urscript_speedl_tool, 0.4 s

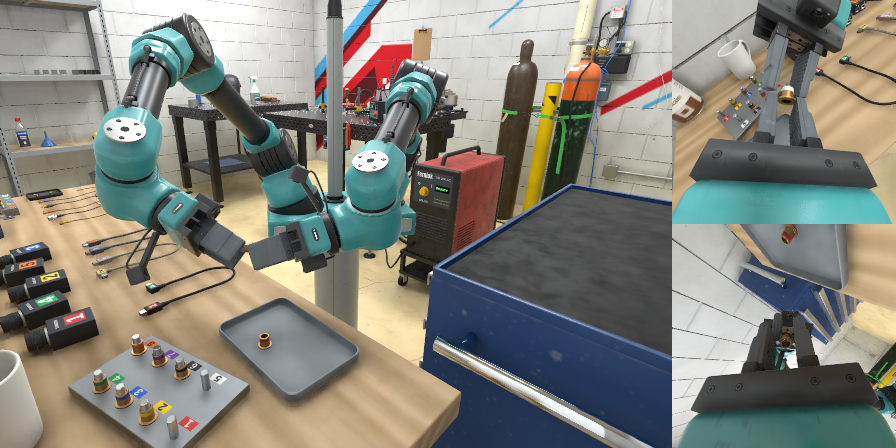R -155 249 518, 85 46 -26, -16 69 71, 25. L -116 257 521, -94 23 -26, -12 49 86, 19. Camera 1250, 0 37 93, 100 0 0

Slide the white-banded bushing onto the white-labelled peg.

speedl(in_tool([0.000, 0.001, 0.001, 0.00, 0.00, 0.00]), a=5) # right
rq_move(255) # right
speedl(in_tool([0.000, 0.000, 0.000, 0.00, 0.00, 0.00]), a=5) # left
rq_move(255) # left
